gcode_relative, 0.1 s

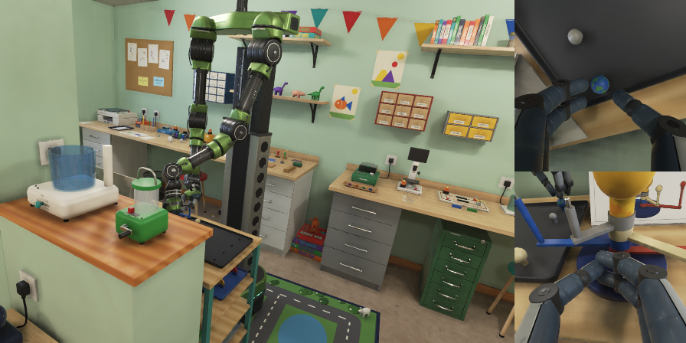R 358 30 793, 86 35 -36, 38 -93 0, 0, tips 0 -5 144, 12 4 146, -12 3 144. L 541 208 815, 4 -11 -99, 31 95 -9, 27, tips 0 23 145, 12 -21 147, -12 -22 147. Base. Camera 1191 1171 1443, -74 -61 -29, -66 75 11

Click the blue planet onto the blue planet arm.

T1 G91 G1 X0.0 Y0.0 Z0.0 A0.0 B0.0 C0.0 S0.5
T2 G91 G1 X0.2 Y0.1 Z-5.2 A0.0 B0.0 C0.0 S27.6
